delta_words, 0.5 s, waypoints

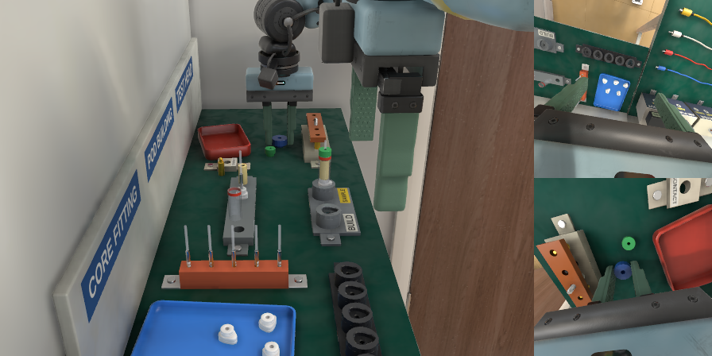R 18 387 909, 0 100 0, -100 0 0, 27. L 81 183 391, 0 100 0, 1 0 -100, 110. Base. Camera 1206, 0 46 89, 100 1 0

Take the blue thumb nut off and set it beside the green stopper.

R up 23 open 10 L right 0 B500500500
